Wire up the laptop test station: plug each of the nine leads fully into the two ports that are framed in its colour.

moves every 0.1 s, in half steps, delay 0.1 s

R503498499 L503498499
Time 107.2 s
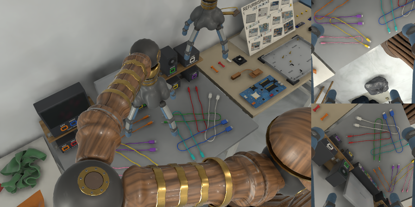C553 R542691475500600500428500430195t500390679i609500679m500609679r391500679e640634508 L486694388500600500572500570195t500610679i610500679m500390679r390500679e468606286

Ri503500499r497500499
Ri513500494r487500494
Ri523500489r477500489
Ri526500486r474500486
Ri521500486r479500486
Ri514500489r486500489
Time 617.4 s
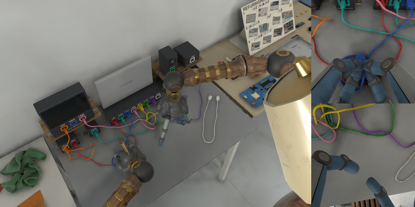C553 R508769428500600500590500455028t500476663i645500659m500523663r354500658e611687435 L447789394461571559532450581001t500510677i508500676m500490677r489501679e419727266

L498500499i497500499
Lt500503500i503500500m500500499r501499498
Lt500513501i513500502m500489501r490498500
Lt500519501i521499502m500482501r483498500
L500500500501500498500t500516501i521499503m499482501r483499500
Lt500509501i513500502m499488501r489500501
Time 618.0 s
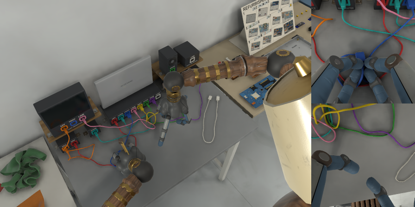C553 R508769428500600500590500455028t500476663i645500659m500523663r354500658e611687435 L447789395461571559531450581026t500525678i522500677m501479678r479500678e419727266

Li505500501m500491502r491500502
Lm500491503r491500502
Lm500491503r491500503
Lm500491503r491500503
Lm500490504r491500504
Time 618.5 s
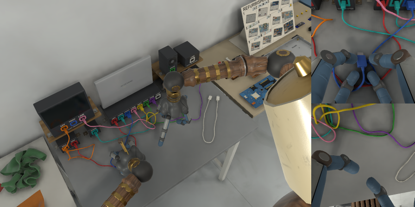C553 R508769428500600500590500455028t500476663i645500659m500523663r354500658e611687435 L447789395461571559531450581036t500530679i530500679m500474677r474500677e419726266

L502498496m500489504r490500504
L501494498
L499486502m501490503r491501503
L498476504
L497460507m501498501r498501501e493488510
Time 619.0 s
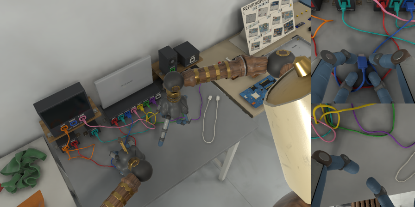C553 R508769428500600500590500455028t500476663i645500659m500523663r354500658e611687435 L447787395461571559531450581044t500530679i530500679m500466680r467500680e418726266

L493446510m500505499r504500499e492482514
L493436510m500507498r506500498e487474518
L492434512t500497500i497500500m500507498r507500498e487472520
L495446511t500494500i495500500m500508499r508500499e489478519
L497462507i495500500m500507499e493484516
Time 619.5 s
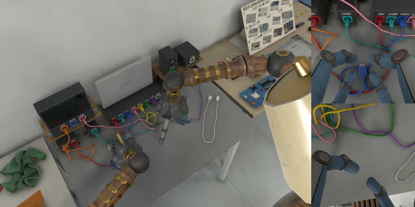C553 R508769428500600500590500455028t500476663i645500659m500523663r354500658e611687435 L445773398461571559531450581041t500530679i529500679m500469680r469500679e415720269

L498480504t500495500i495500500m500506500r506500500e498492510
L500492500t500497498i496500498m500504498r504500498
Lt500491496i488500494m500512494r512500494
Lt500498499i497500499m500504499r504500499
Lt500494498i491500496m500510496r510500496 B500499500
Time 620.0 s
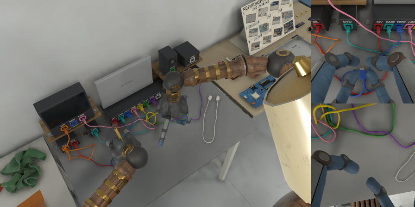C553 R508769428500600500590500455028t500476663i645500659m500523663r354500658e611687435 L444768399461571559531450581022t500521677i521500677m500479677r479500677e414718270

Lt500490495i486500492m500515492r515500492 B500493500
L503498499t500504502i505500503m500495503r495500503 B500481500
B500467500
Lt500508504 B500455500
R509500504 B499447499
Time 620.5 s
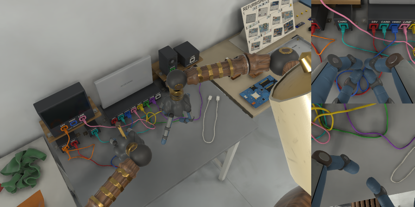C553 R515769434501600501590499456028t500476663i645500659m500523663r354500658e622687442 L452768404462571559531449580021t500521678i520500678m500481678r480501678e425718278

B499441499
B500439500
B500441500
B500447500
B500454499
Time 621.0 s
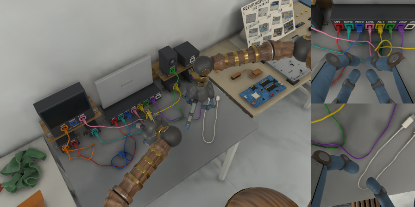C553 R541769451500600500589500455028t500476663i645500659m500523663r354500658e644687457 L478768421461571559531450581025t500523679i522500679m500478679r478501679e447718293

B500464499
B499476500
B500489500
hold
hold
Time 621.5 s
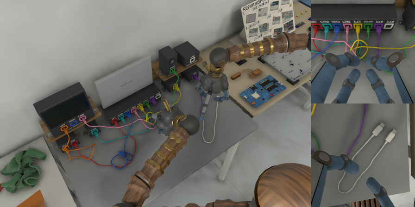C553 R556769460500600500589500455028t500476663i645500659m500523663r354500658e659687466 L493768431461571559531450581025t500523679i522500679m500478679r478501679e462718302

hold
hold
hold
hold
hold
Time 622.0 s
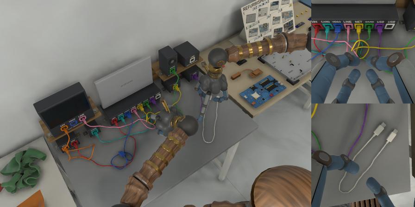C553 R555769460500600500589500455028t500476663i645500659m500523663r354500658e659687466 L492768431461571559531450580025t500523679i522500679m500478679r478501679e461718302

hold
R506488505 L499492502507500494500
R517478516500498500500 L498484505515500487500
R530478531500492500500 L495478506522500479500
R540488542500486500500 L496476509528498473500
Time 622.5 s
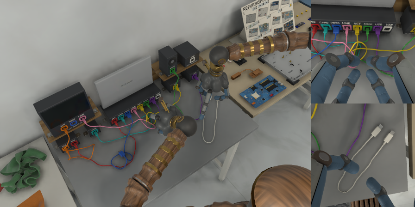C553 R557767462500600500590500456028t500476663i645500659m500523663r354500658e661686466 L492766432465569563529444578025t500523679i522500679m500478679r478501679e462719299

R548506550499484502500 L495472511533498466500e523542429
R549524553500482500500 L492468514536500464500e529544425
R538542541500486500500 L491464516537502462500e532540433
R524550529500490500500 L490464517535502461500e532536444
R512544512 L490464517536504459500e529532454
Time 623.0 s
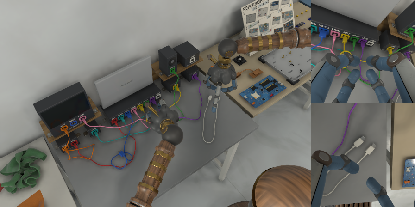C553 R568771475500600500595500469028t500476663i645500659m500523663r354500658e671686466 L490758436484555582506418557025t500523679i522500679m500478679r478501679e468729280

R505532502 L491466516535504461500
R503514499 L492470512532504464500
R501502498 L495474511527504468500
L496478509520504476500
L497482507513502486500
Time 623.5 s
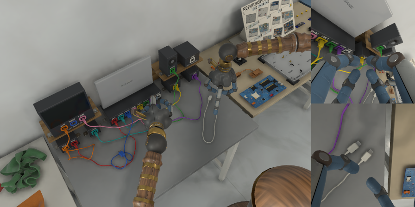C553 R570778477500600500596500471028t500476663i645500659m500523663r354500658e672689465 L489748442503529596474408529025t500523679i522500679m500478679r478501679e474735271

L498488504507502494500
hold
L503498499500500500500
hold
hold
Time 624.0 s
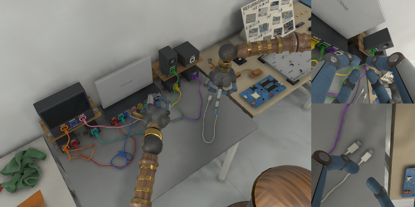C553 R570778477500600500596500471028t500476663i645500659m500523663r354500658e672689465 L488746443505525597470408525025t500523679i522500679m500478679r478501679e474734271

R495498482
R484498462
R473498442497498501500
R467498426495498502500
R462500415489500504500
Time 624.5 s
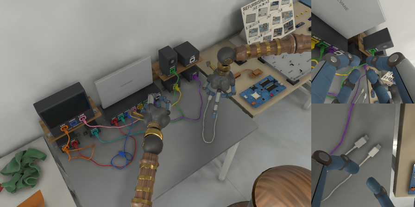C553 R565778467500600499596500472028t500476663i645500659m500523663r354500658e668691465 L488746443505525597470408525025t500523679i522500679m500478679r478501679e474734271

R460502409482500505500
R463506417480500506500e474542489
R468510431480500506500
R480514452485500504500
R490518469492500503500
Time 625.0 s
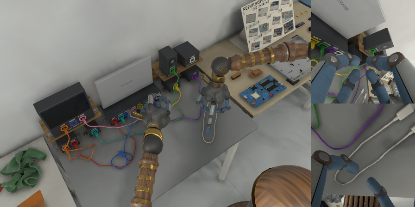C553 R556780446496599484596500472028t500476663i645500659m500523663r354500658e663698463 L488746443505525597470408525025t500523679i522500679m500478679r478501679e474734271

R496526485497500503500
R500534496
R503530499
R501520498
R503512499
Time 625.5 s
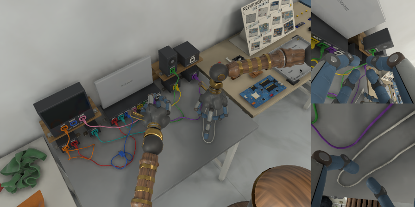C553 R554787442494598480596500472028t500476663i645500659m500523663r354500658e661703461 L488746443505525597470408525025t500523679i522500679m500478679r478501679e474734271

R504508500
R520502500
R537500501
R545498503
R539498500
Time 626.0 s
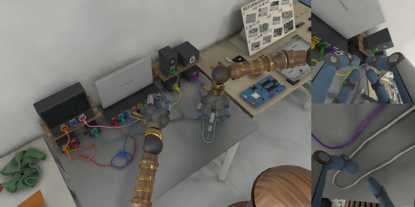C553 R559789443494598481596500472028t500476663i645500658m500523663r354500658e668704461 L488746443505525597470408525025t500523679i522500679m500478679r478501679e474734271

R522496499
R503490499
R492474499
R491460500
R495460511501502498500
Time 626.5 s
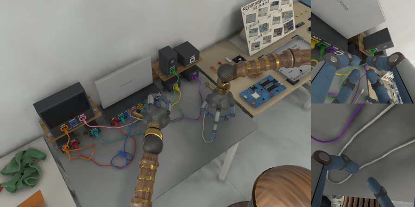C553 R562785443494598481596500472028t500476663i645500659m500523663r354500658e669701462 L488746443505525597470408525025t500523679i522500679m500478679r478501679e474734271

R498466523503502499500
R499472546508504497500e492482507
R497476569512506497500
R496484588515508496500
R495490594516508494500
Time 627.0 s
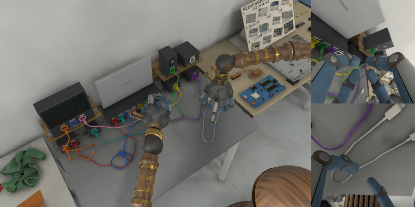C553 R560777456496599488595500468028t500476663i645500659m500523663r354500658e667694464 L488746443505525597470408525025t500523679i522500679m500478679r478501679e474734271

R496494588516508494500
R497500575515508496500
R499504556511504496500
R501506538507502499500
R501504518
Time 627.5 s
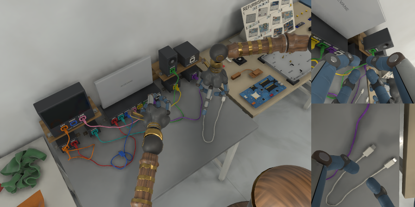C553 R559778477500600499593499462028t500476663i645500658m500523663r354500658e661690465 L488746443505525597470408525025t500523679i522500679m500478679r478501679e474734271

hold
R503500499
hold
hold
hold
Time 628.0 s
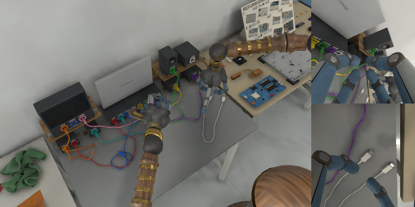C553 R559778479500600500593500462028t500476663i645500658m500523663r354500658e662690465 L488746443505525597470408525025t500523679i522500679m500478679r478501679e474734271

R506518507500502500500
R509538515
R509552515
R507554510
R504548502
